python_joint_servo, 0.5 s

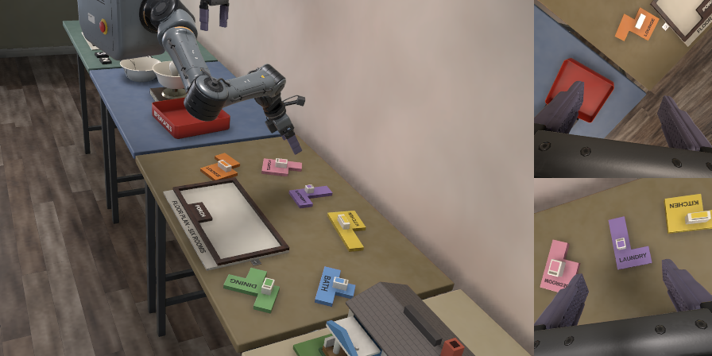R joints -45 63 31 127 -57 -41 -68, 362 -474 225, 47 -16 -87, -32 -95 0, 94. L joints 131 10 -97 114 -65 37 -51, 322 -47 503, -4 -8 -100, -96 -29 6, 94. Torso joints 670. Base. Camera -821 -1736 1091, 56 65 -51, 79 -61 9
right.servo_j([-0.786, 1.107, 0.533, 2.223, -0.994, -0.712, -1.187])
right.gripper.move(0.094)
left.servo_j([2.293, 0.167, -1.698, 1.996, -1.134, 0.654, -0.890])
left.gripper.move(0.094)
torso.move(0.670)
base.move(0.000, 0.000, 0.000)

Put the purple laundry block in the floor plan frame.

right.servo_j([-0.785, 1.108, 0.535, 2.222, -0.994, -0.711, -1.188])
left.servo_j([2.293, 0.166, -1.698, 1.994, -1.134, 0.655, -0.892])
base.move(0.021, -0.022, 0.032)
